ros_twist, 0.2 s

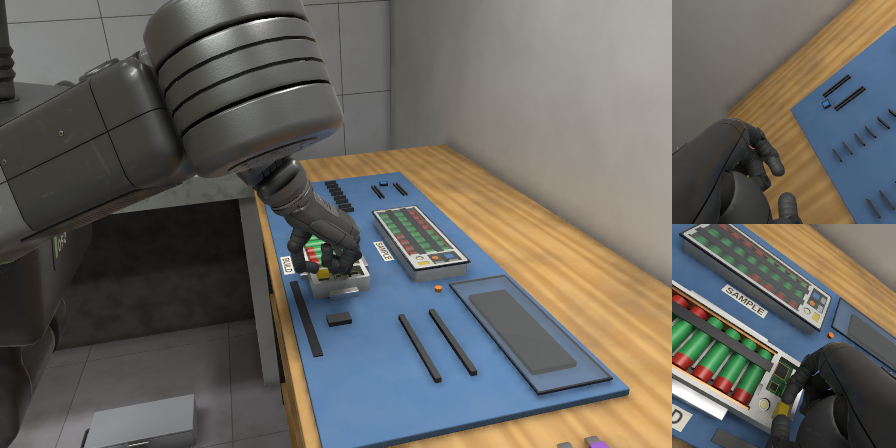R 429 -32 39, -14 10 -99, 99 0 -14, 5, tips 18 32 106, 18 59 108, 6 44 67, -10 41 60, -22 40 55. L 459 458 164, 0 0 -100, -100 4 0, 8, tips 17 -30 106, 18 -64 108, 7 -43 74, -9 -40 66, -22 -39 59. Base. Camera 330 -665 407, 17 90 -41, 98 -21 -5

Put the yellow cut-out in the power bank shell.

right_twist: {linear: {x: 0.003, y: 0.002, z: -0.002}, angular: {x: 0.31, y: 0.06, z: -0.12}}
right_gripper: {position: 0.002}
right_thumb: {thumb_x: 0.000, thumb_y: 0.000, thumb_z: 0.000}
right_index: {index_x: 0.000, index_y: 0.000, index_z: 0.000}
right_middle: {middle_x: 0.000, middle_y: 0.000, middle_z: 0.000}
right_ring: {ring_x: 0.000, ring_y: 0.000, ring_z: 0.000}
right_little: {little_x: 0.000, little_y: 0.000, little_z: 0.000}
left_twist: {linear: {x: 0.000, y: 0.000, z: 0.000}, angular: {x: 0.00, y: 0.00, z: 0.00}}
left_gripper: {position: 0.008}
left_thumb: {thumb_x: 0.000, thumb_y: 0.000, thumb_z: 0.000}
left_index: {index_x: 0.000, index_y: 0.000, index_z: 0.000}
left_middle: {middle_x: 0.000, middle_y: 0.000, middle_z: 0.000}
left_ring: {ring_x: 0.000, ring_y: 0.000, ring_z: 0.000}
left_little: {little_x: 0.000, little_y: 0.000, little_z: 0.000}
cmd_vel: {linear: {x: 0.000, y: 0.000}, angular: {z: 0.00}}
